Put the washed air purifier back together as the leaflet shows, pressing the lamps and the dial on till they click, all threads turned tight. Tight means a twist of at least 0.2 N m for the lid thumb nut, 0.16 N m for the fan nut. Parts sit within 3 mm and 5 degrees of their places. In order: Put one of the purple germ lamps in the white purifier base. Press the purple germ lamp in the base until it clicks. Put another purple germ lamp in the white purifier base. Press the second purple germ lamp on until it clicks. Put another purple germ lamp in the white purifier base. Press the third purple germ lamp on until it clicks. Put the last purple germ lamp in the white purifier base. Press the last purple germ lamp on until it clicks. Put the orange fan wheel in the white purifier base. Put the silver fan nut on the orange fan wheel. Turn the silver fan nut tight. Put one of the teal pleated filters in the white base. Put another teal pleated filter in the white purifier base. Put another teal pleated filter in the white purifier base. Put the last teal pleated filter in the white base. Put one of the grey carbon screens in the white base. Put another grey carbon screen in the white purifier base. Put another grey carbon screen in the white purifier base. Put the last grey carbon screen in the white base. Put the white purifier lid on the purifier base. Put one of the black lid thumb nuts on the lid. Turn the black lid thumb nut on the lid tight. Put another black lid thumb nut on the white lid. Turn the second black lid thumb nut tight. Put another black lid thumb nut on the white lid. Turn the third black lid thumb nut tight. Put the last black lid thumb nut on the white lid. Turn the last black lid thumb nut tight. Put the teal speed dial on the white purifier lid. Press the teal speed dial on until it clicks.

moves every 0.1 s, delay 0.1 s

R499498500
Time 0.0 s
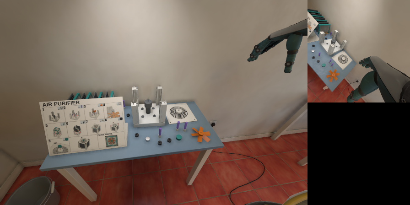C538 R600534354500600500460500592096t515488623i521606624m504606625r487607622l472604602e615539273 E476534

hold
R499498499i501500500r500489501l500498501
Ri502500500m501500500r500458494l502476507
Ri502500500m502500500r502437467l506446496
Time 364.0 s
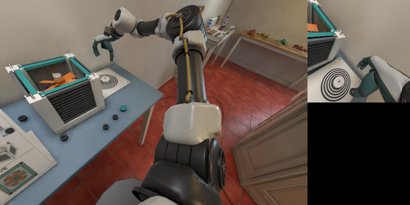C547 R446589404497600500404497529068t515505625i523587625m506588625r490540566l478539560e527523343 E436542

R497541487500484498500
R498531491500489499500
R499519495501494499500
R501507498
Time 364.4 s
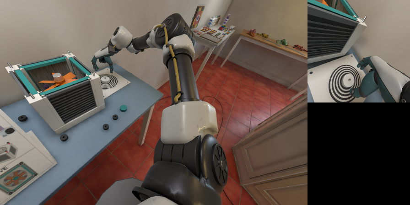C547 R445606400500600500401500510068t515505625i523587625m506588625r490540566l478539560e521529345 E436542

R501500498
hold
hold
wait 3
R501501498
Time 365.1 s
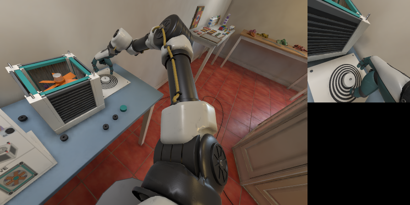C547 R445608400500600500400500509068t515505625i523587625m506588625r490540566l478539560e520530345 E436542

R501507497
R502515497
R502520498
R501521498
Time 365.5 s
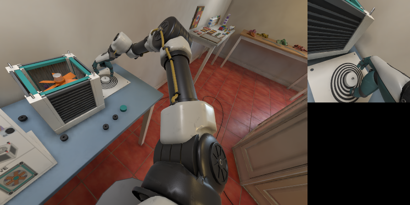C547 R445613400500600500400500509068t515505625i523587625m506588625r490540566l478539560e519531346 E436542

R501520498
R501516498
R501510498
R501504498
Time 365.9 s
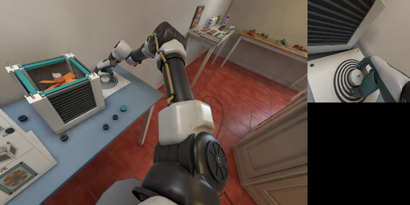C547 R445622400500600500400500509068t515505625i523587625m506588625r490540566l478539560e516535346 E436542

hold
hold
Rt501505500i498493500m498500500
Rt503520500i499493501
Rt501518501i500491500m498500500
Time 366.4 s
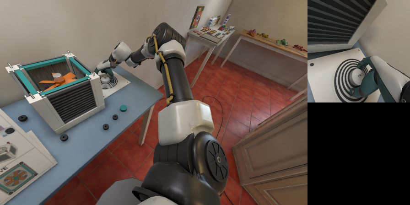C547 R445622400500600501400500509066t515506625i523586625m506588625r490540566l478539560e516536347 E436542

Rt501519499i502490499m499492500
Rt499495499i501490499m499495501
Rt501503499i501490499m499491499
Rt502514499m500490498
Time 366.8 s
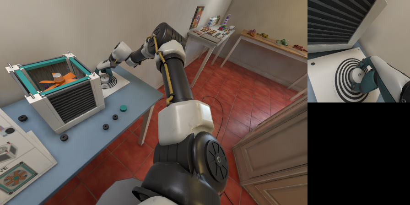C547 R445622400500600500400500509046t516520625i524578626m504583626r490540566l478539560e515536347 E436542

R501498498t502516500i500490498m500491498
Ri499490498m500491497
Rm500491497
hold
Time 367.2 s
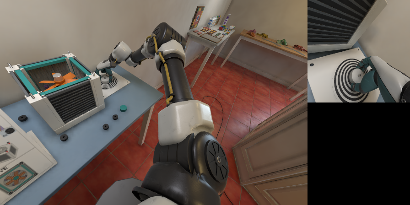C547 R445622400500600500400500509042t517519626i525576626m503575624r490540566l478539560e515536347 E436542

hold
R501493498t501515498m500493498
R501485498
R501470499
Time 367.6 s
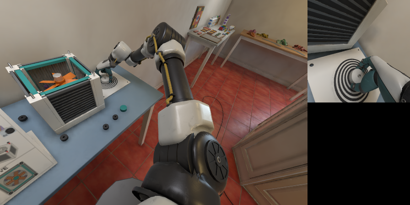C547 R445622400501600500400501509042t517518627i525575625m503574624r490540566l478539560e516535346 E436542

R502458499500500501500
R505449499
R510446500
R516448502
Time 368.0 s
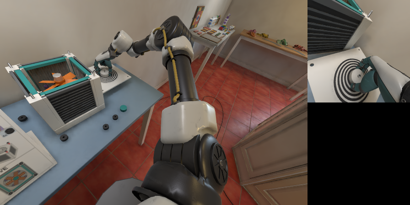C547 R446607400500600500400500509042t517518627i525575625m503574623r490540566l478539560e521530345 E436542

R521451503
R521451502
R516450500500501500500
R503450494
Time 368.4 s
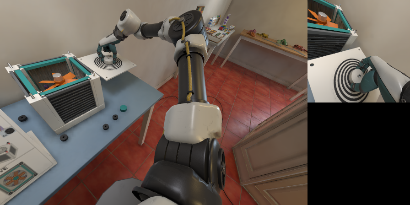C547 R454586401500600500400500509042t517518627i525575625m503574623r490540566l478539560e531525344 E436542

R489452487500502499500
R479457479500504499500
R474463473500507500500
R475473471500508501500
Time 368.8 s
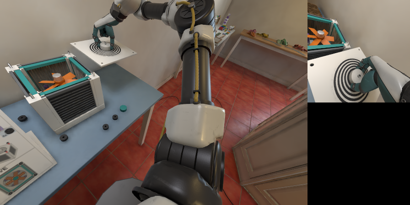C547 R450567397500600501401500513042t517518627i525575625m503574623r490540566l478539560e530516340 E436542

R478482474500508500500
R485494482500506500500
R492502490500504501500
R498504495
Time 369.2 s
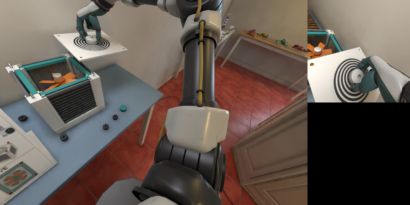C547 R441560388500600501403500524042t517518627i525575625m503574623r490540566l478539560e528508336 E436542

hold
R501497498500500500500
hold
B499501501
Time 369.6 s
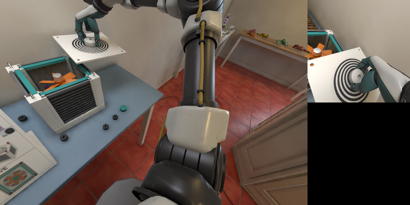C547 R440561387500600500403500526042t517518627i525575625m503574623r490540566l478539560e529509336 E436542

B492505507
B480512518
B467519529
B458524536
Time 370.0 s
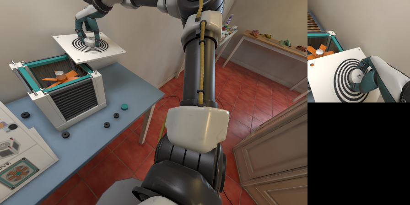C547 R441562386500600500403500526042t517518627i525575625m503574623r490540566l478539560e530508334 E436542

B456526538
B459525536
B467520529
B480512518
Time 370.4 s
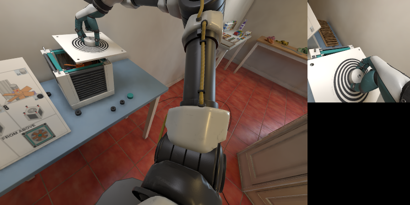C546 R440560386499600501403499525042t517518627i525575625m503574623r490540566l478539560e528509337 E436542

hold
hold
hold
hold
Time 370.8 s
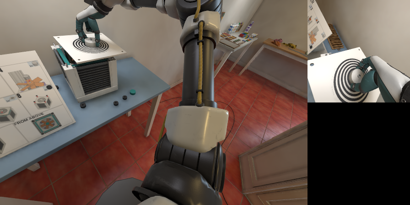C547 R440562388500600500403500526042t517518627i525575625m503574623r490540566l478539560e528509337 E436542

hold
hold
hold
hold
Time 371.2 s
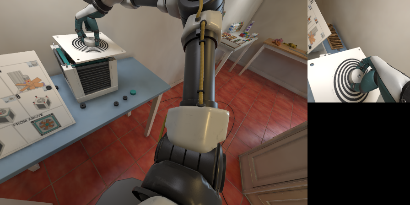C547 R440561386500600500403499525042t517518627i525575625m503574623r490540566l478539560e529509336 E436542

hold
hold
R497497501500501500500
R491497506500502500500
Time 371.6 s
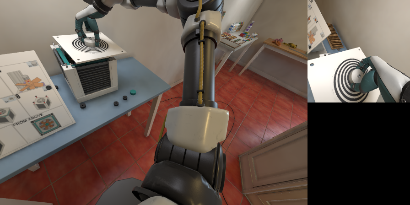C547 R440561387500600500403500526042t517518627i525575625m503574623r490540566l478539560e528509336 E436542

R481497513500503500500
R474497519500505500500
R472498521501505500500
R474500518501504500500
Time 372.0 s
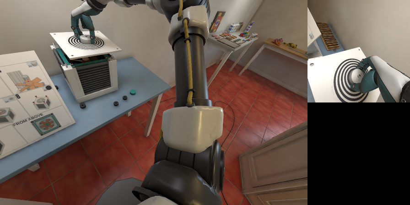C547 R433561393500600500405500530042t517518627i525575625m503574623r490540566l478539560e516509336 E436542

R484503511501503500500
R494505504500502501500
R499502500
hold
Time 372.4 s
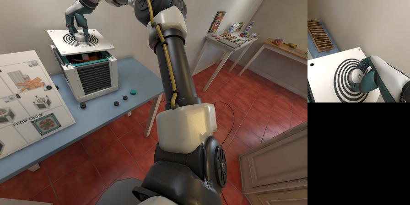C547 R425563399500600500406500534042t517518627i525575625m503574623r490540566l478539560e506513336 E436542

hold
hold
hold
hold
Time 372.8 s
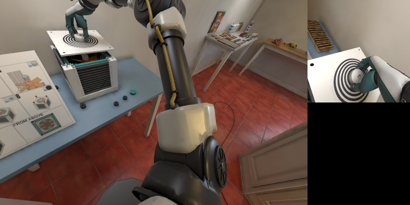C547 R425564399500600500406500535042t517518627i525575625m503574623r490540566l478539560e505514337 E436542

R504498493500500499500
R506500487500500498500
R508501482500500498500
R508501479500500498500
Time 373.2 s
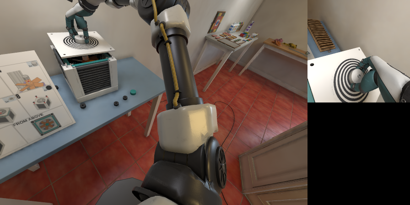C547 R426565396502600500406502535042t517518627i525575625m503574623r490540566l478539560e507512336 E436542

R508500480499500498500
R506500485
R504500491500500499500
hold
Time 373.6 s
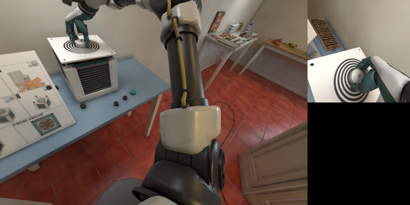C547 R429566389504600499406504535042t517518627i525575625m503574623r490540566l478539560e513508335 E436542

hold
hold
hold
R501499498
R501501498
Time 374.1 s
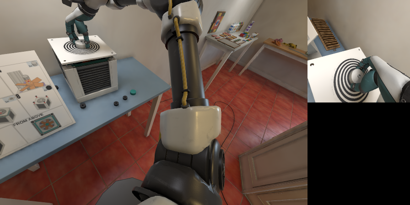C547 R429566389504600499406504535042t517518627i525575625m503574623r490540566l478539560e513508335 E436542

R501503499
R501503499
R501502498
R501502498
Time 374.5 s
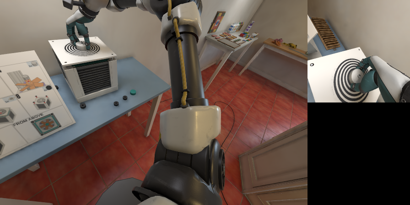C547 R429568389504600499406504535042t517518627i525575625m503574623r490540566l478539560e513508335 E436542

R500502498500500500500
R500502498
R501501498
R501502498
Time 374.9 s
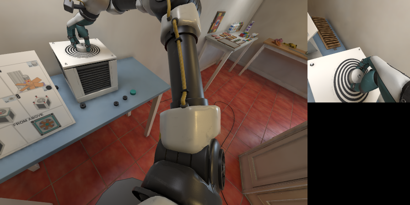C547 R429571389504600499406504535042t517518627i525575625m503574623r490540566l478539560e513509336 E436542

R501502498
R501502498
R501502498
R501497498
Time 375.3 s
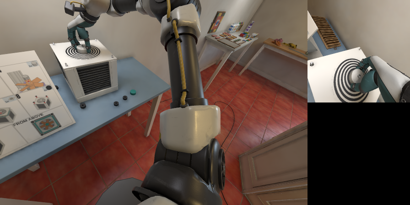C547 R429572389504600499406504535041t517518627i525575625m503574623r490540566l478539560e513510336 E436542

hold
hold
hold
hold
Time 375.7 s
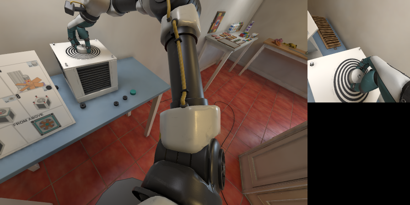C547 R429572389504600499406504535042t517517627i525575625m503574623r490540566l478539560e513510336 E436542

hold
R501498498t500509499i499495499m500497499
Rt500501500i500499500m500499500
Rt500498500i500502500m500502500
Rt500496499i500504500m500504500
Rt500489498i500509500m500510501
Rt499487498i499513500m502515502
Rt499492498i499507500m503509501
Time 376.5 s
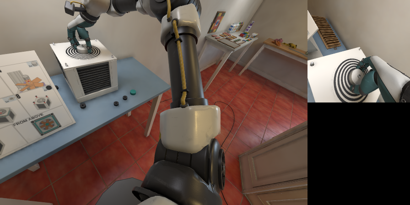C547 R429572389504600499406504535057t517510625i525582625m502581624r490540566l478539560e514510336 E436542

Rt499499499i499501500m503501500
Rt499503500m502498500
Ri500499500
R500495499
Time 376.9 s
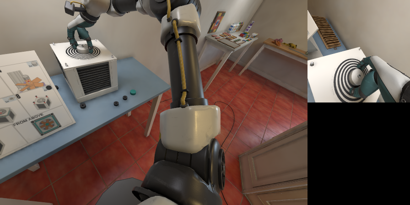C547 R429572389504600499406504535065t516506624i524586625m506586625r490540566l478539560e514510336 E436542

R500488499
R502481497500498500500
R505476494500494500500
R509478491500489500500
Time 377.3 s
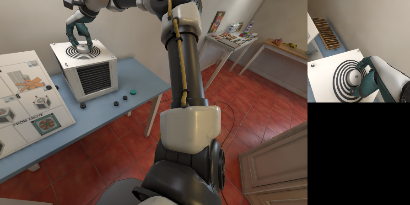C547 R429567388504600499405505532064t515507625i524586625m506586625r490540566l478539560e514508335 E436542

R512485488500485500500
R515492486500482500500
R516496485500481500500
R516497484500480500500
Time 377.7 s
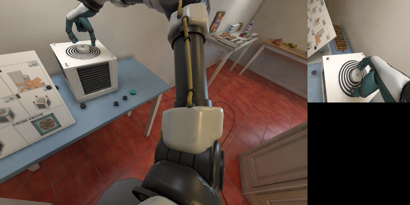C547 R435562384504600500401504510064t515507625i524586625m506586625r490540566l478539560e518507335 E436542

R517498484500480500500
R516499484500481500500
R517499484499481500500
R516499484499481500500
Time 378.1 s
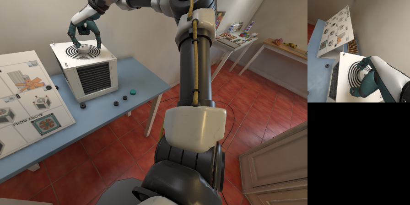C547 R441562378504600502402504480064t515507625i524586625m506586625r490540566l478539560e524509336 E436542

R516500485500481500500
R515500486500481500500
R515500486500481500500
R514499486500481500500
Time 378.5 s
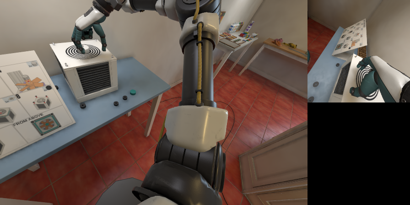C547 R448563372503600502412504453064t515507625i524586625m506586625r490540566l478539560e528510337 E436542

R514499486499481500500
R514499487499481500500
R513499488500480499500
R512498488500480499500
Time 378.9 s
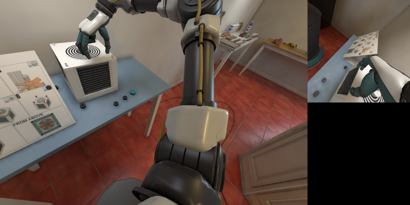C547 R454563367502600503429503430064t515507625i524586625m506586625r490540566l478539560e529511337 E436542

R512498488500481500500
R512498488500481500500
R512498489500481500500
R511498489500481500500
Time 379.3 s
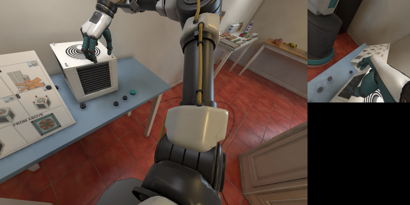C547 R458563363501600503453504412064t515507625i524586625m506586625r490540566l478539560e528510337 E436542

R511499489500481500500
R511499490500481499500
R511498490500481499500
R510497490499481500500
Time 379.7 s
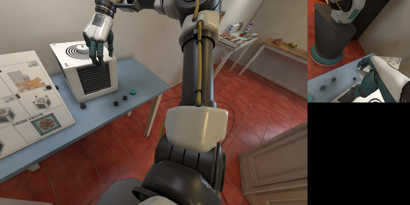C547 R463563359500600504480504402064t515507625i524586625m506586625r490540566l478539560e527509336 E436542

R509497490499481500500
R509498491500481500500
R509498491500481500500
R510498491500481499500
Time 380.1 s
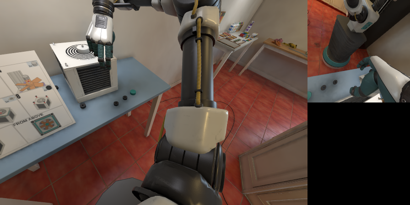C547 R467563355499600503509503400064t515507625i524586625m506586625r490540566l478539560e525507335 E436542

R509498491500481499500
R509497492500481500500
R509497492500481500500
R509498492500481500500
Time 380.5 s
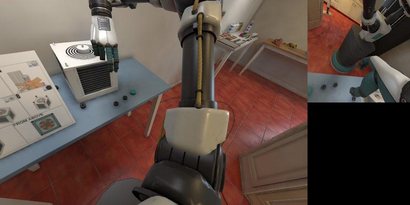C547 R471562352499600502537503407064t515507625i524586625m506586625r490540566l478539560e524504334 E436542

R508498492500481500500
R508498492500480500500
R508497492500481500500
R508497493500481499500
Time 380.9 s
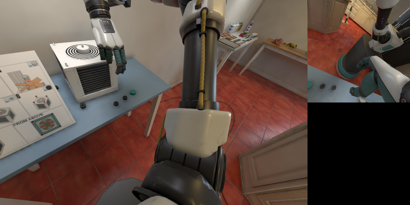C547 R474562349498600502562503422064t515507625i524586625m506586625r490540566l478539560e524501331 E436542

R508498493500481499500
R507498493500481500500
R507498493500481500500
R507498493500481500500
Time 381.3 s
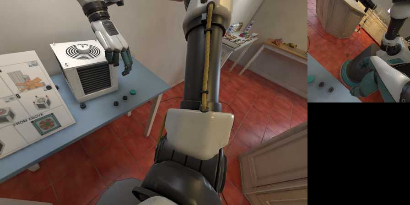C547 R477562347498600501582503443064t515507625i524586625m506586625r490540566l478539560e524498329 E436542

R507497493500481500500
R507497493500481500500
R506498494500481500500
R506498494500481500500
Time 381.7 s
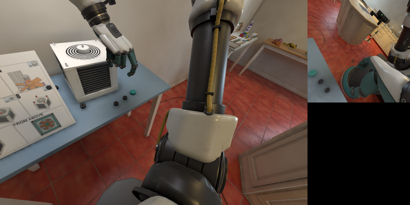C547 R480562345497600500595503469064t515507625i524586625m506586625r490540566l478539560e526494325 E436542

R506498494501481499500
R507498494501481499500
R506497494500481500500
R506497495500481500500
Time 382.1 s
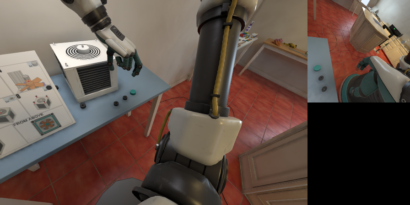C547 R483562343498600500600502497064t515507625i524586625m506586625r490540566l478539560e529491322 E436542

R506498495500481500500
R505498495500481500500
R505498495500481500500
R505498495500481500500
